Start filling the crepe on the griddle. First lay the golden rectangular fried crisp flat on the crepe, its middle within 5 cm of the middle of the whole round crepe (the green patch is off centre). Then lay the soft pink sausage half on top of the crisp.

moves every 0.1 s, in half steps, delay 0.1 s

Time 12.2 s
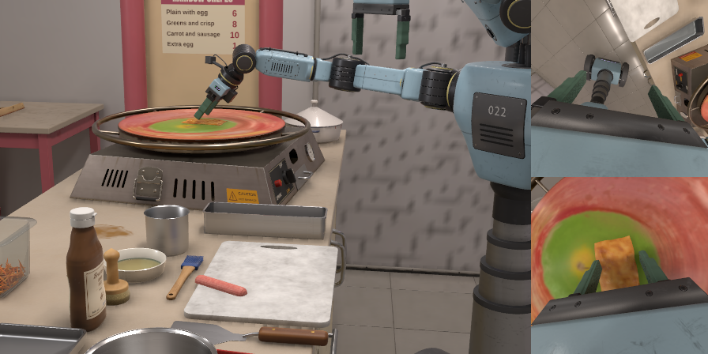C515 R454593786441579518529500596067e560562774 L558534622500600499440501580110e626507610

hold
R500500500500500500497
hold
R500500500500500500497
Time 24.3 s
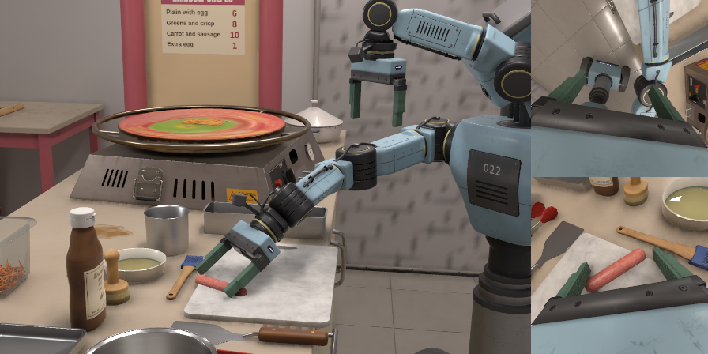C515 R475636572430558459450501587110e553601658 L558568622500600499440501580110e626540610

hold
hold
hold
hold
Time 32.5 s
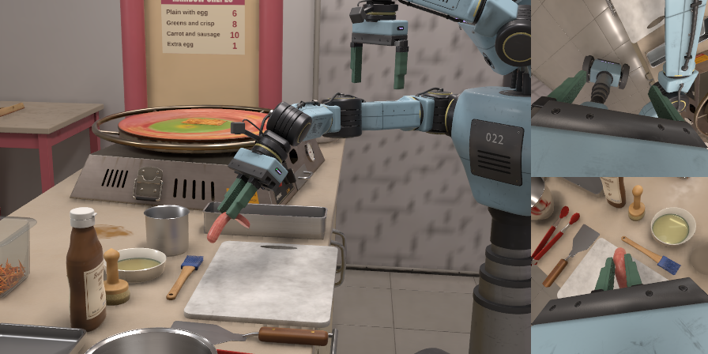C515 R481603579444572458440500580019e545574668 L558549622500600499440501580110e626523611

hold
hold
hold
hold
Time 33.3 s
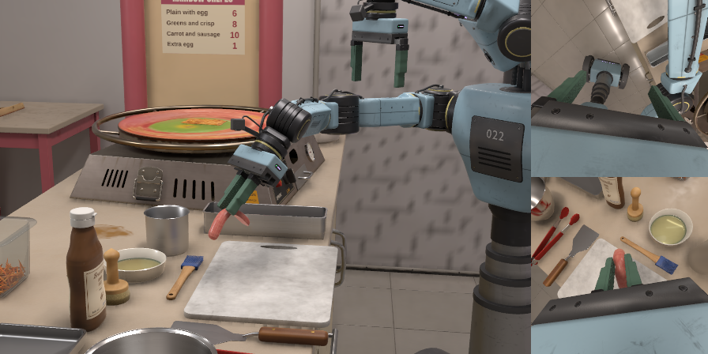C515 R481602582444572459440500580019e544572670 L558548622500600499440501580110e626520610

R491464570500504500500
R488458584500508500500
R486456594499512498500
R484458599499514498500e479478582
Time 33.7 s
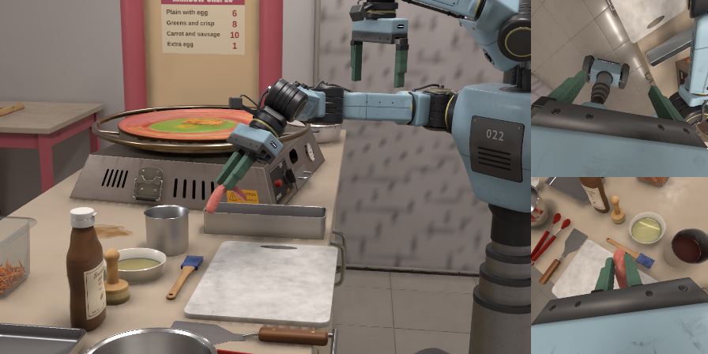C515 R478592601442572462445500584019e535569691 L558548622500600499440501580110e626520610

R484462599500516500500e485478581
R484464601502518499500
R484466601502518499500
R485468603500516500500
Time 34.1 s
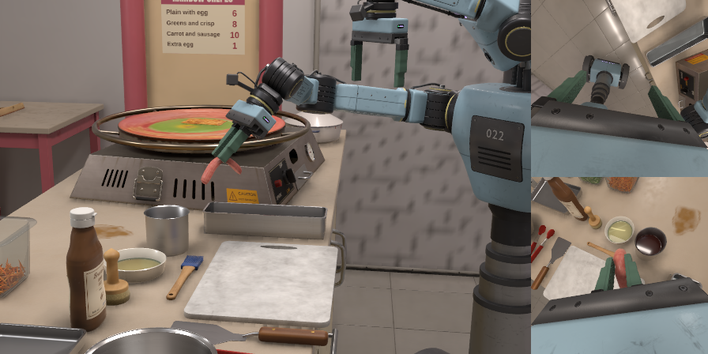C515 R475585621438572469455500589019e533566704 L558548622500600499440501580110e626520610

R485472603500518500500
R483474604500518500500
R483476604502518499500e509492572
R484478605502518499500e512490568
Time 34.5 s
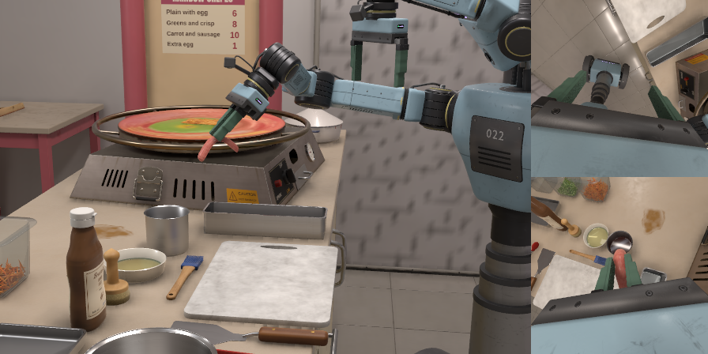C515 R472578647434572478469500595019e533564724 L558548622500600499440501580110e627520610

R487482607500518500500e514496568
R487486607500516500500
R484484605500516500500
R484488605500518500500
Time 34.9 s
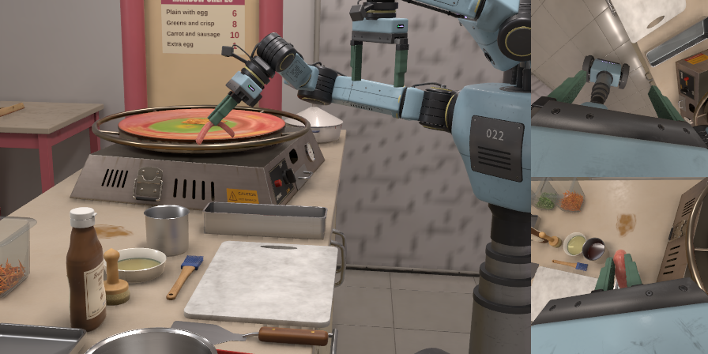C515 R469575671432572486481500598019e537565739 L558548622500600499440501580110e626520610

R485490607502518499500
R485490609502518499500
R487492607500518500500
R487494607500518500500
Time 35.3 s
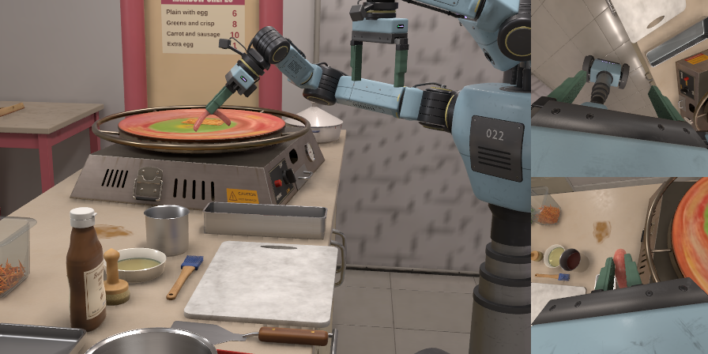C515 R466573692431572495493500600019e541566748 L558548622500600499440501580110e626520610

R485496607500518500500
R485498609500516500500
R487498608500516500500
R487498607502518499497
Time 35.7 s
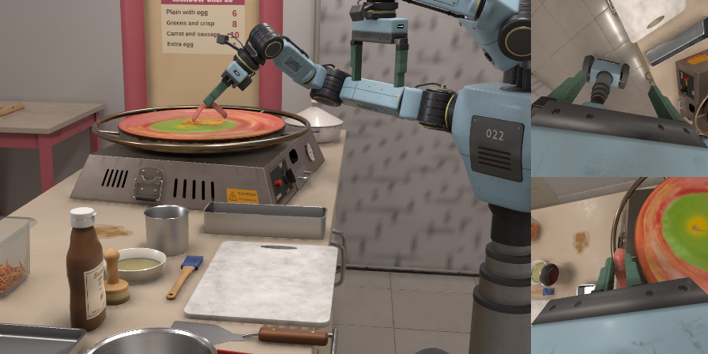C515 R463572719431572504507501600019e548569761 L558548622500600499440501580110e626520610

R487500607502518499509
R485502607501518502497
R485502609501518502500
R487502608500516500500
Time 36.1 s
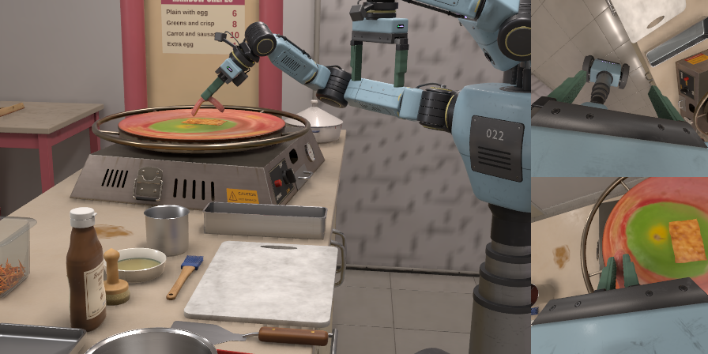C515 R459572743432572514521500598013e553570767 L558548622500600499440501580110e627520610

R488502606500512500500
R487504607500510500500
R488506604500508500500
R488512593
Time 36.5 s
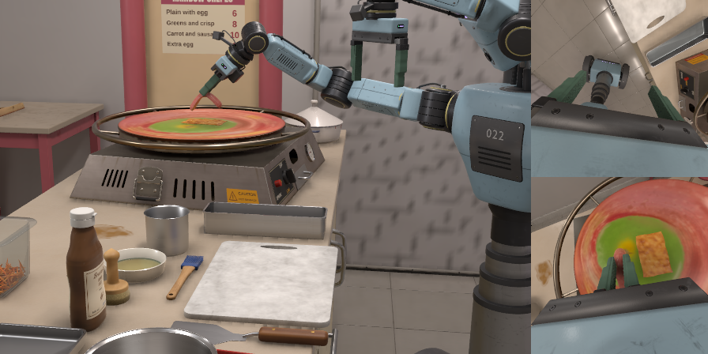C515 R457573763434572519528501596013e555571770 L558548622500600499440501580110e627520610

R490516582
R493526568
R494536550
R495544530
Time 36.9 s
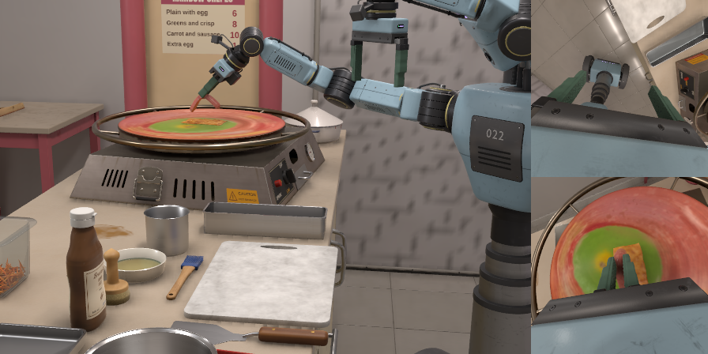C515 R455579781434572519529501596013e558572773 L558548622500600499440501580110e627520610

R498546516
R500540506
R501536502
R499532498
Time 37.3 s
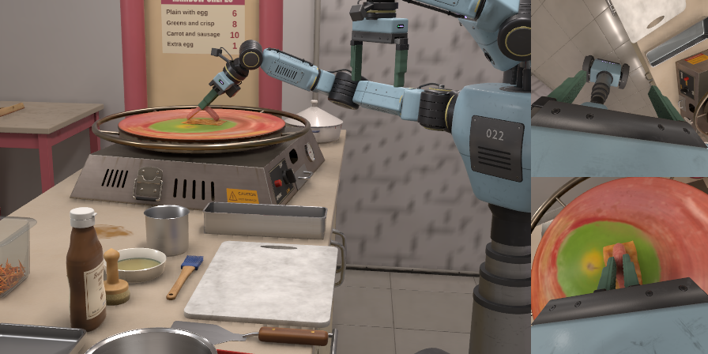C515 R454589783433572520529501596013e561574775 L558548622500600499440501580110e626520610

R500528500
R501520502
R502514499
hold
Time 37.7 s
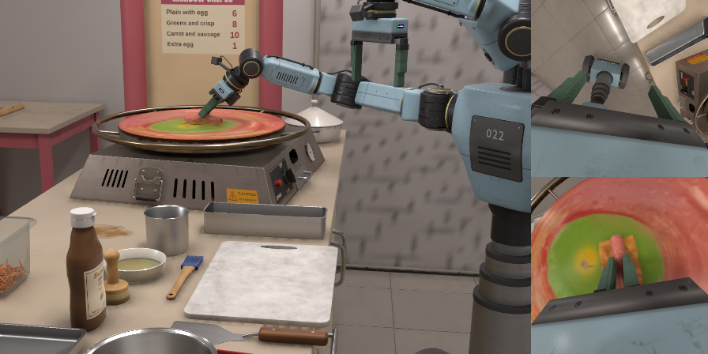C515 R455593784433572520529501596013e563574777 L558548622500600499440501580110e626520610

R500502500
hold
hold
R500500500502500499536
hold
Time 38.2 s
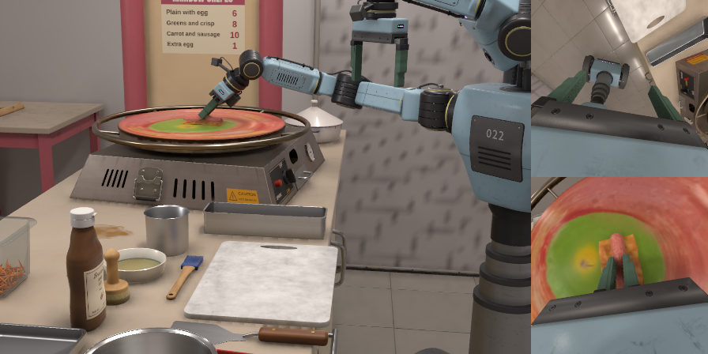C515 R455594784433572520529500596013e563574777 L558548622500600499440501580110e626520610

hold
hold
hold
hold
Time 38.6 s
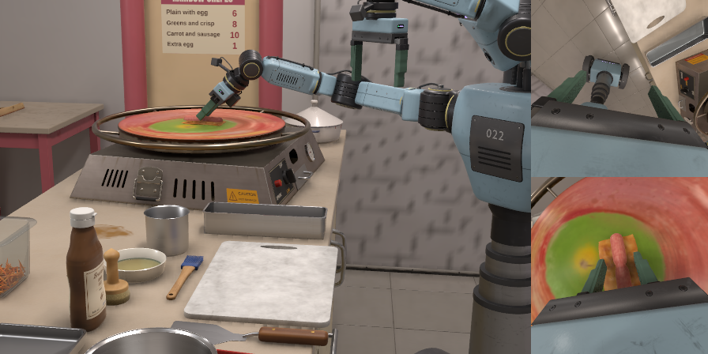C515 R455594784434572520529500596049e563574777 L558548622500600499440501580110e626520610

R500498500500500500503
R502486499
R504470499500500500510
R513450495
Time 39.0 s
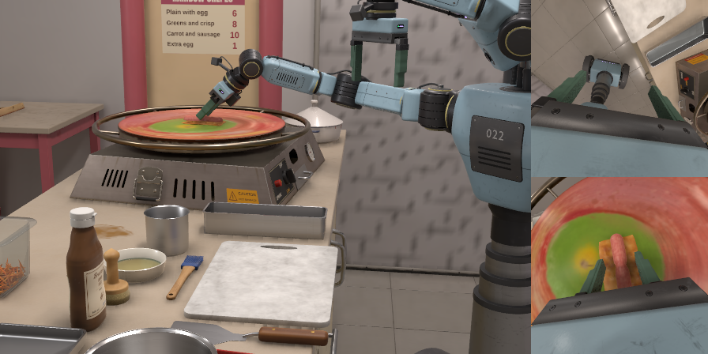C515 R455591783434572520529500596059e562574776 L558548622500600499440501580110e626520610

R525436492500500500507
R542430487
R552428486
R554438485
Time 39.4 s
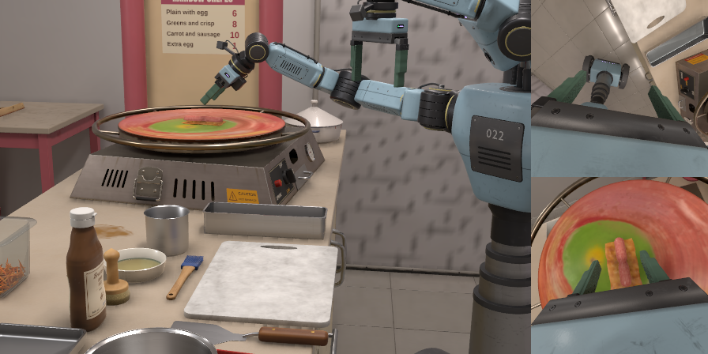C515 R462577781434572520529500596069e564573778 L558548622500600499440501580110e626520610

R549454487
R537470490
R525480492
R511490496
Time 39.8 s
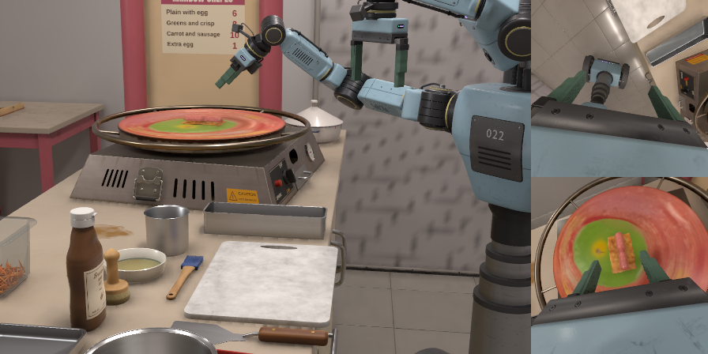C515 R472568779434572520529500596069e567573780 L558548622500600499440501580110e626520610

hold
R500500500
hold
R500500500
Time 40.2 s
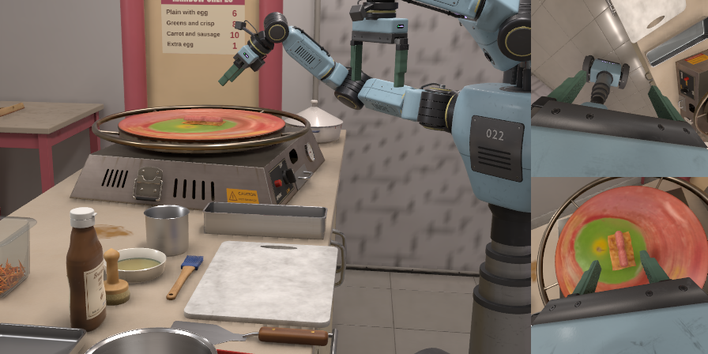C515 R472567778434572520529500596069e567573779 L558548622500600499440501580110e626520610

hold
hold
hold
hold
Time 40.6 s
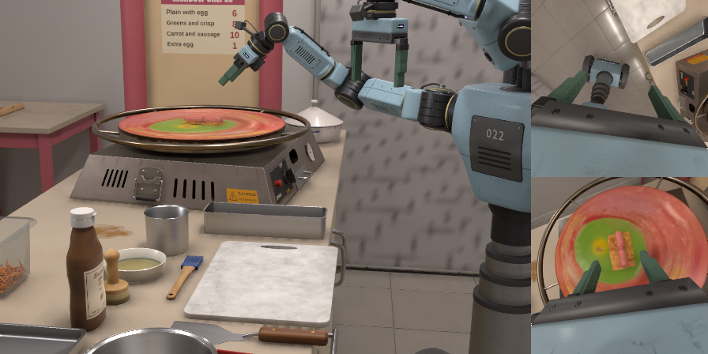C515 R472567778434572520528500596069e567573779 L558548622500600499440501580110e626520610

hold
hold
hold
hold
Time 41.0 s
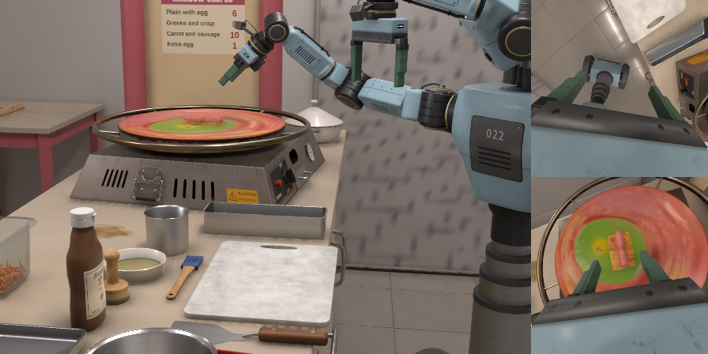C515 R472567778434572520528500596069e567573779 L558548622500600499440501580110e626520610

done
